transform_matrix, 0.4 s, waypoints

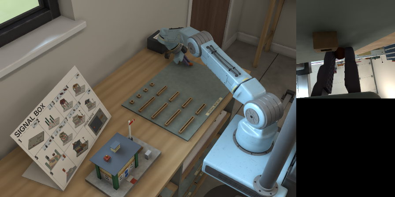R 575 -345 26, -62 -24 -75, 36 -93 0, 16. Base. Camera -74 943 1062, 43 -60 -68, -82 -58 0
matrix: 0.698 0.363 -0.617 0.575 0.274 -0.932 -0.238 -0.345 -0.661 -0.003 -0.750 0.026; gripper: 0.016
base: 0.000 0.000 0.000

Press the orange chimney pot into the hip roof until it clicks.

matrix: 0.706 0.391 -0.590 0.573 0.303 -0.921 -0.246 -0.330 -0.640 -0.005 -0.769 0.047; gripper: 0.007
